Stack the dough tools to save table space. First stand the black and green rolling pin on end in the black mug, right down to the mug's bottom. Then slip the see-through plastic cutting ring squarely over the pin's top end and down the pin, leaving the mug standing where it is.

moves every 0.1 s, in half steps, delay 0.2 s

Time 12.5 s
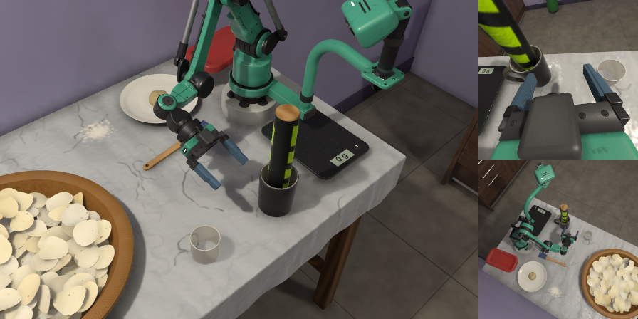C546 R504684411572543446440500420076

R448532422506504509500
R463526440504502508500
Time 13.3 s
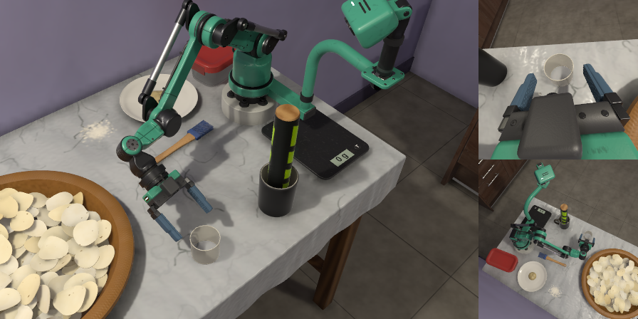C546 R488694389567553448439500421076

R515520488
R525530481
R529536478
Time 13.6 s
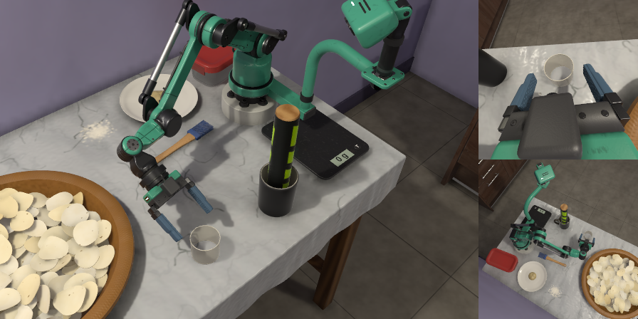C546 R489695389567553448439500421076

R528534480
R519524486
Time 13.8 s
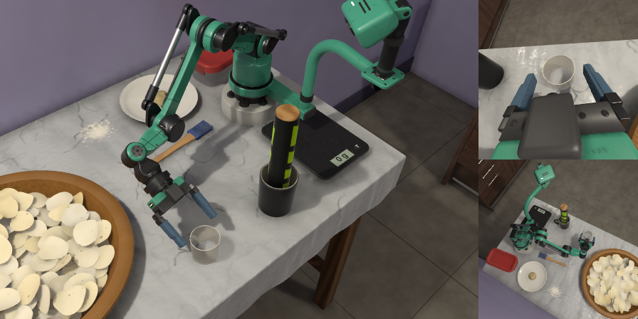C546 R492698386567553448439500421076

R510512492
hold
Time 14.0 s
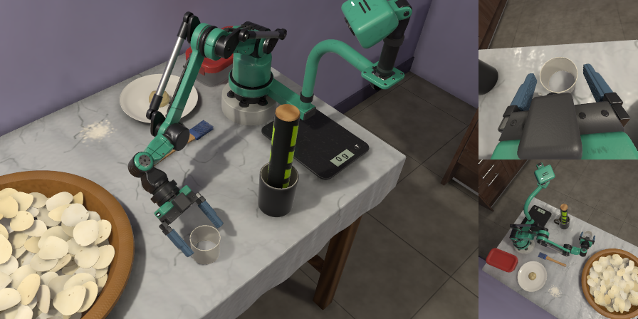C546 R495702384567553448439500421076

hold
R500500500500500500494
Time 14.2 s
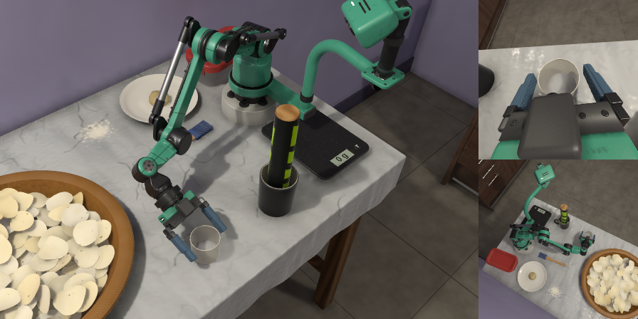C546 R496703384567553448439500421076

hold
hold
hold
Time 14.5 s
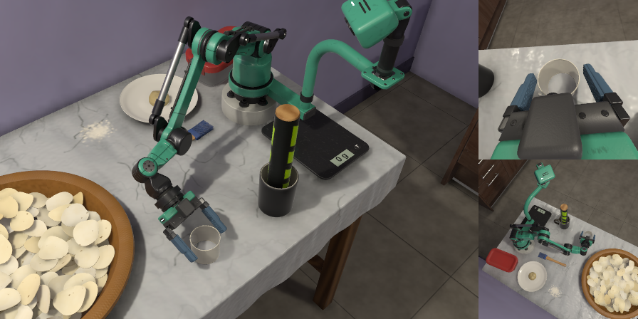C546 R496703384567553448439500421076

R500500500500500500494
hold
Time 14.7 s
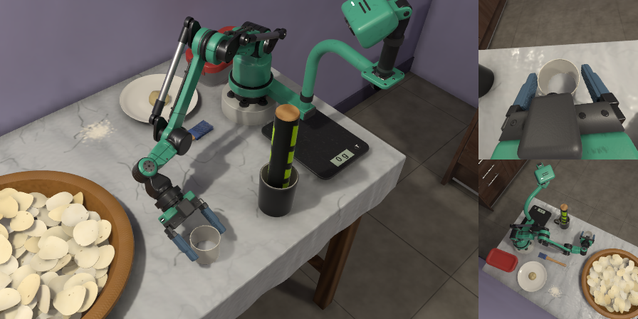C546 R496703384567553448439500421070

R500500500500500500494
hold
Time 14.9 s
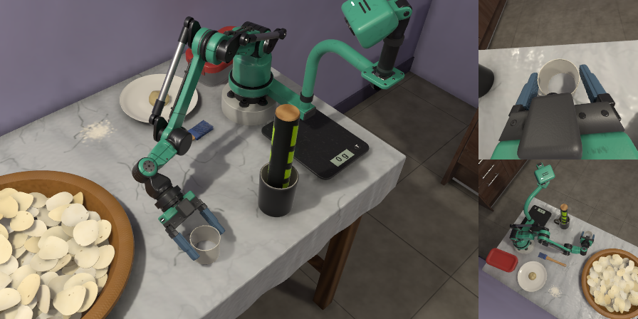C546 R496703384567553448439500421064

R500500500500500500494
hold
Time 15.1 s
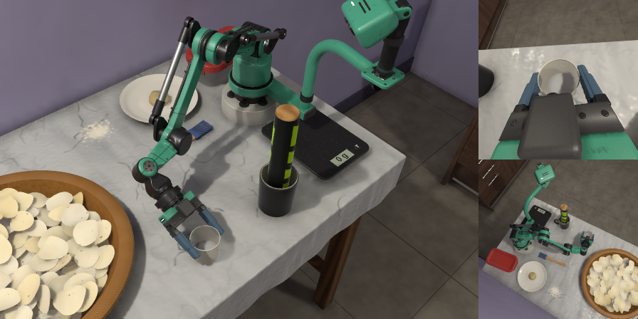C546 R496703384567553448439500421058

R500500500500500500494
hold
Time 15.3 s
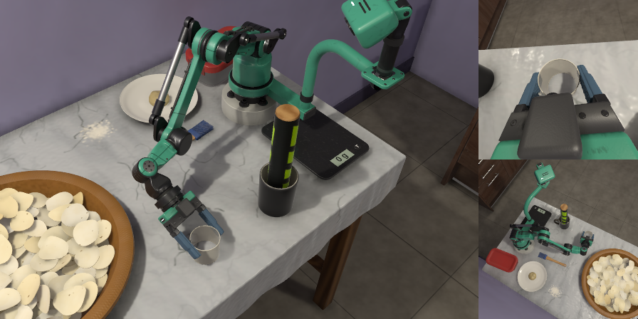C546 R496703384567553448439500421057

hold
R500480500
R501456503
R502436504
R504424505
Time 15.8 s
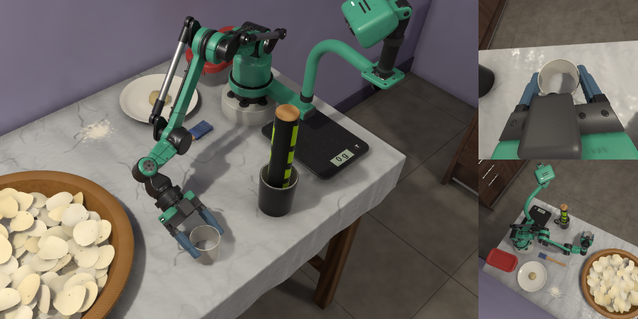C546 R496700384567553448439500421057

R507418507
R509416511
